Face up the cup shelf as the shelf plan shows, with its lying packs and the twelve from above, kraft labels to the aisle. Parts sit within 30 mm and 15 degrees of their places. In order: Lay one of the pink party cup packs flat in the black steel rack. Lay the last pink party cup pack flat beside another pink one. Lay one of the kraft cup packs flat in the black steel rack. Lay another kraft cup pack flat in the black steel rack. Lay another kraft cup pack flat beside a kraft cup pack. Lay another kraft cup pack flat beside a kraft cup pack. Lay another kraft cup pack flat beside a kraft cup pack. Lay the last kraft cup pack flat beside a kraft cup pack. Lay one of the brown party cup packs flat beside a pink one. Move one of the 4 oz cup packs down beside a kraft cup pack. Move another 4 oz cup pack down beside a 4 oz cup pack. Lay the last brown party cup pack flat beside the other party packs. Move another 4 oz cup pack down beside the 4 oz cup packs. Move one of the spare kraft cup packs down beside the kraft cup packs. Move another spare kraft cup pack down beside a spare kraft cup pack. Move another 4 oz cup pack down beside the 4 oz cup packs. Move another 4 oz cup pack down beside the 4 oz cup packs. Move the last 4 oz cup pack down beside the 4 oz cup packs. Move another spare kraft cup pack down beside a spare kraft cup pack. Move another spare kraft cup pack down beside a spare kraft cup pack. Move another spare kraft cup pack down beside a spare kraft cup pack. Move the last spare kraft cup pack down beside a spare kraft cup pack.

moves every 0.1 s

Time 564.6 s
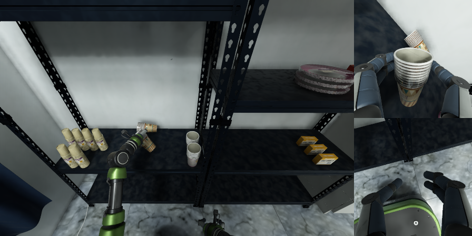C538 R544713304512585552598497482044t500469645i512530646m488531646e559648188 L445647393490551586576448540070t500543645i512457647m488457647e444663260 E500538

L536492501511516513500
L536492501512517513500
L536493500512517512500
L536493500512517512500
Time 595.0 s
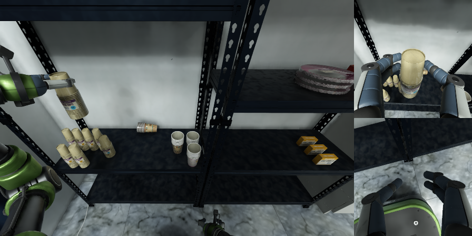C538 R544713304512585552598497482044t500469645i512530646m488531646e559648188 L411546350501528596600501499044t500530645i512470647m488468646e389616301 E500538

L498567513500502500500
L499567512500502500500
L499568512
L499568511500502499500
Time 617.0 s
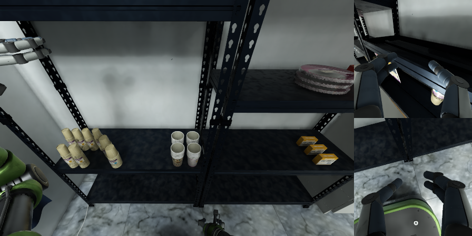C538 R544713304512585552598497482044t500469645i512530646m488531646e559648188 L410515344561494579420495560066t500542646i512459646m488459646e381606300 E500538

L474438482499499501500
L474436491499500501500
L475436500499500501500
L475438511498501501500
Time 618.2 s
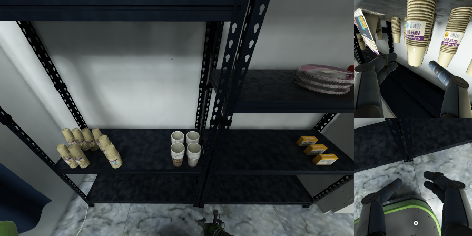C538 R544713304512585552598497482044t500469645i512530646m488531646e559648188 L386463361565500576424499565066t500542646i512459646m488459646e374548298 E500538

L496488508
hold
hold
L501499499500500500500
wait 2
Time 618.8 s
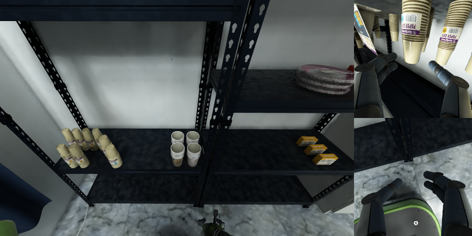C538 R544713304512585552598497482044t500469645i512530646m488531646e559648188 L385460363564500577423500564066t500542646i512459646m488459646e376544298 E500538

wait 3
L503498498
hold
hold
L502499498
hold
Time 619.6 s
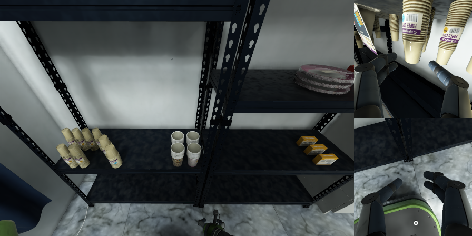C538 R544713304512585552598497482044t500469645i512530646m488531646e559648188 L385460363564500577423500564066t500542646i512459646m488459646e376544298 E500538

hold
L507499505
L513499512
L518499517
L518499518
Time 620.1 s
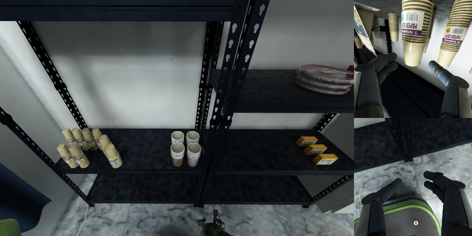C538 R544713304512585552598497482044t500469645i512530646m488531646e559648188 L388460366564500577423500564066t500542646i512459646m488459646e378544301 E500538

L517498516
L514498514t500496500i500504500m500504500
L512498511t500495500i500505500m500505500
L510499509
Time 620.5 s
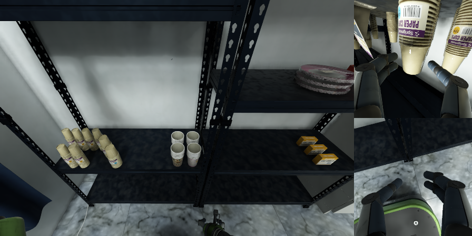C538 R544713304512585552598497482044t500469645i512530646m488531646e559648188 L393460372564500577423500564061t500540646i512462646m488462647e382544306 E500538

hold
Lt500492498i500506499m500506499
L502499499t500499500i500501500m500501500
Lt500497500i500503500m500503500
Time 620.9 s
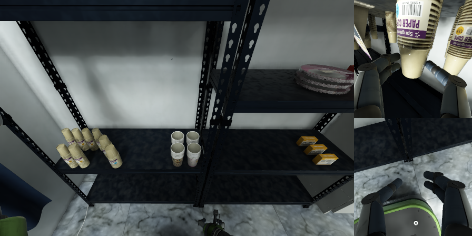C538 R544713304512585552598497482044t500469645i512530646m488531646e559648188 L394460373564500577423500564051t500535645i512466646m488466646e384544307 E500538

Lt500496501i500504501m500504501
hold
Lt500499500i500500501m500505500
Lt500501500m500505500
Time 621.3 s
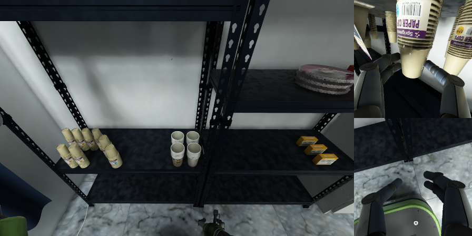C538 R544713304512585552598497482044t500469645i512530646m488531646e559648188 L394460373564500577423500564048t500533646i512467647m488469647e384544307 E500538

Lt500495499i500504499m500503499
Lt500488497i500509498m500506498
Lt500482495i500513497m500510497
Lm500511497
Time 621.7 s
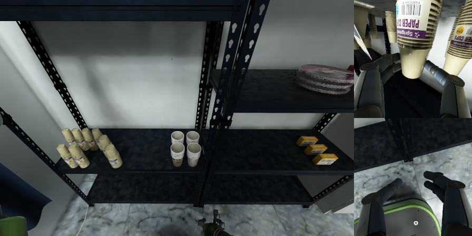C538 R544713304512585552598497482044t500469645i512530646m488531646e559648188 L394460373564500577423500564045t500531645i512468647m488470646e384544307 E500538

Lt500484496i500513497m500512497
hold
hold
L502489496
L501479490
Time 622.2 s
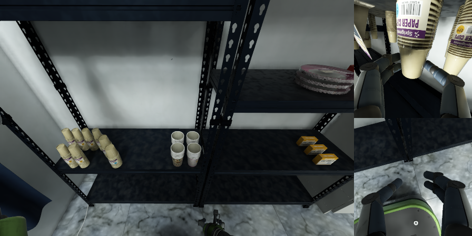C538 R544713304512585552598497482044t500469645i512530646m488531646e559648188 L394458373564500577423500564044t500530645i512468647m488471646e384543307 E500538

L500473474499500501500
L498475456498499501500
L495487441497499501500
L494501435496500501500
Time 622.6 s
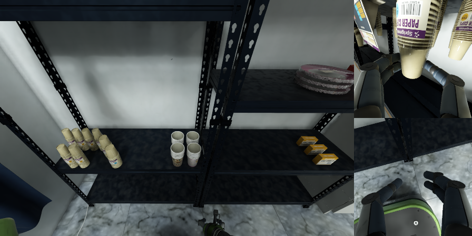C538 R544713304512585552598497482044t500469645i512530646m488531646e559648188 L393452359564502577423501564044t500530645i512468647m488471646e380536299 E500538

L493520440
L492537449497501502500
L492553464
L492563476
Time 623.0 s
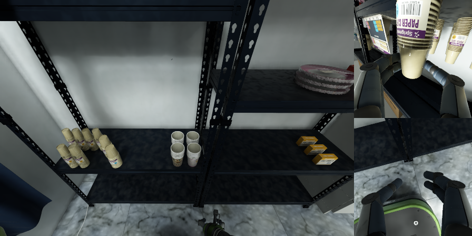C538 R544713304512585552598497482044t500469645i512530646m488531646e559648188 L390464343563505577423501564044t500530645i512468647m488471646e369545289 E500538

L493569487500502501500
L493571493
L494571497501502502500
L494570499501502502500
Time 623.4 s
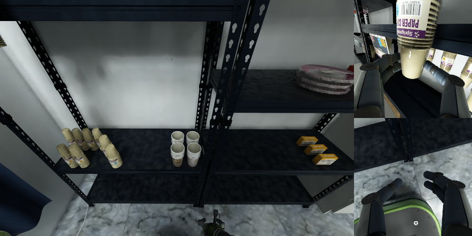C538 R544713304512585552598497482044t500469645i512530646m488531646e559648188 L387489341564505576424500565044t500530645i512468647m488471646e364568287 E500538

L495570501
L496570503501502501500
L497570505
L497570507501501500500
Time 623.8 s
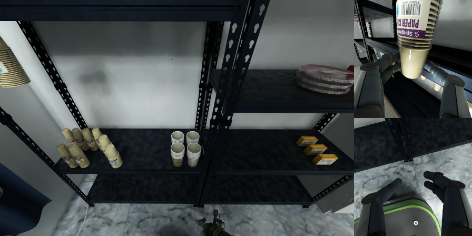C538 R544713304512585552598497482044t500469645i512530646m488531646e559648188 L385513342566505575425499566044t500530645i512468647m488471646e366593286 E500538

L498569508501501500500
L498570509501501500500
L499569509
L500570509501501500500
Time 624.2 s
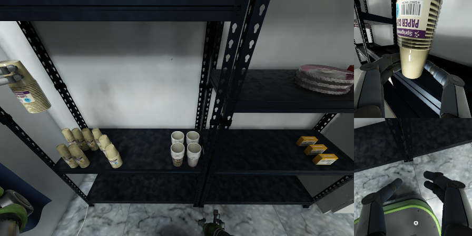C538 R544713304512585552598497482044t500469645i512530646m488531646e559648188 L384536346566504575425498566044t500530645i512468647m488471646e375616283 E500538

L501569509501500500500
L501570509
L501570509501499500500
L502570509
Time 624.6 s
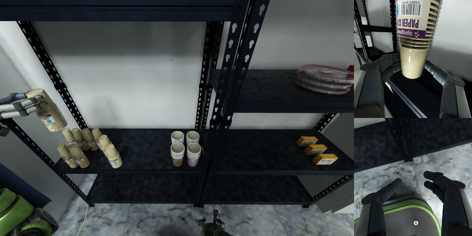C538 R544713304512585552598497482044t500469645i512530646m488531646e559648188 L384560349566502575425497566044t500530645i512468647m488471646e388636278 E500538

L503569509
L504569509500499500500
L504570509500498499500
L505570509
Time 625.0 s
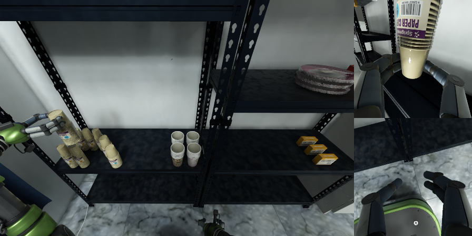C538 R544713304512585552598497482044t500469645i512530646m488531646e559648188 L385584353565501576424498565044t500530645i512468647m488471646e404650270 E500538

L506570508500498499500
L506569508500497500500
L507569508500497500500
L508569508500497500500
